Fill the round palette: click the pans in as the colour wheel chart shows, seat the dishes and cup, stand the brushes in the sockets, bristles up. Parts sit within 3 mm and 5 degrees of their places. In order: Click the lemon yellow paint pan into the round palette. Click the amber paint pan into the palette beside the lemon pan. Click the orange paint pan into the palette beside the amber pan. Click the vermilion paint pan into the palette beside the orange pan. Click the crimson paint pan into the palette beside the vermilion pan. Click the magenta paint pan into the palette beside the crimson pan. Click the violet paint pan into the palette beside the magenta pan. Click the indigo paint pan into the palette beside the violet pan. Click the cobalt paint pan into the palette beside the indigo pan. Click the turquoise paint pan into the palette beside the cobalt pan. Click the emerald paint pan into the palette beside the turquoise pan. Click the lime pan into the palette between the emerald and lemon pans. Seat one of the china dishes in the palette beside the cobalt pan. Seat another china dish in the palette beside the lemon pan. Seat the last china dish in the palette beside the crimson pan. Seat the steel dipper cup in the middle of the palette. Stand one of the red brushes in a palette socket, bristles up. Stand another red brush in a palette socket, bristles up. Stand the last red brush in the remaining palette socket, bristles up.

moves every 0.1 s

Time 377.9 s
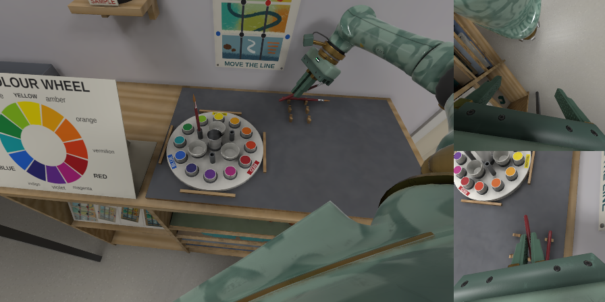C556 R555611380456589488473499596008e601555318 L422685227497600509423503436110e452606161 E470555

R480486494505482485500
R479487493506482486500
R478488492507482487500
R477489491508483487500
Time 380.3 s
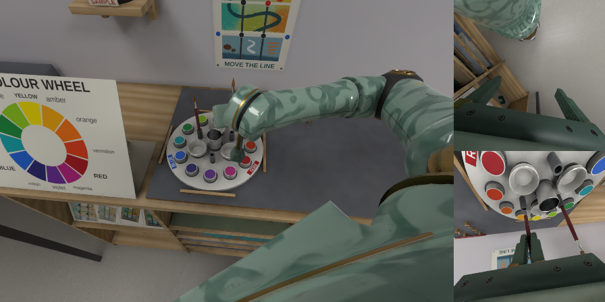C556 R504601347489571570401500484008e580568326 L422685227497600509423503436110e452606161 E470555

hold
hold
hold
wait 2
R501503501501500500500
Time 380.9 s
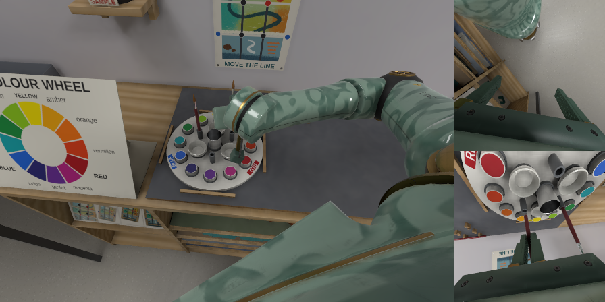C556 R504602348489571570401500484008e580568326 L422685227497600509423503436110e452606161 E470555

R502507503
R502508502
R501506500
R500505500
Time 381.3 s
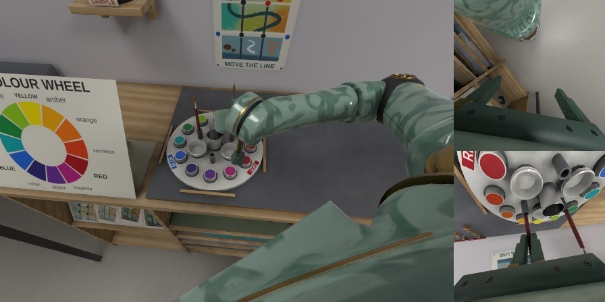C556 R505605349489570570401500484008e581569325 L422685227497600509423503436110e452606161 E470555

R500505500
hold
R500505500
hold
hold
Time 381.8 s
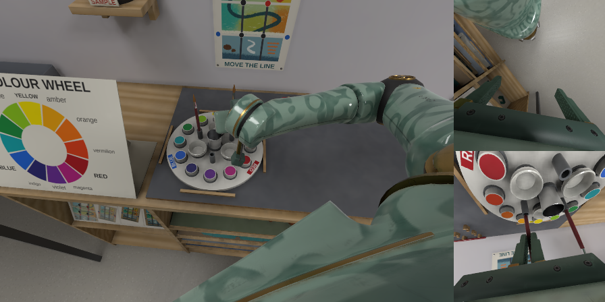C556 R505605349489569571401500484008e581570325 L422685228497600509423503436110e452606161 E470555

R500501500
R500497500
R500496500
hold
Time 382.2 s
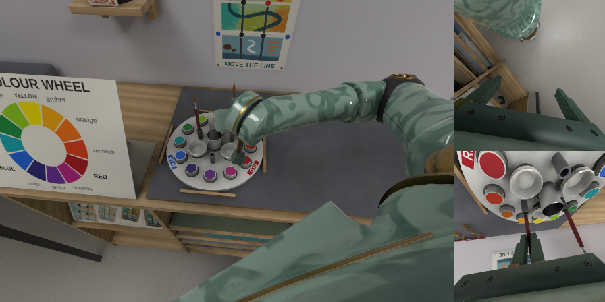C556 R505604348489570570401500484008e581569325 L422685227497600509423503436110e452606161 E470555

hold
hold
R500500501
R500500502
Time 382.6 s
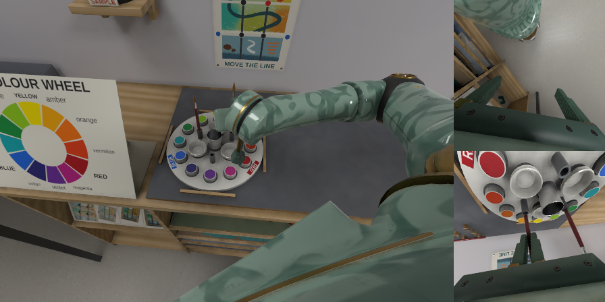C556 R505604349489570570401500484008e581569325 L422685227497600509423503436110e452606161 E470555

R500501502
R500504501
R500505499
R500505499
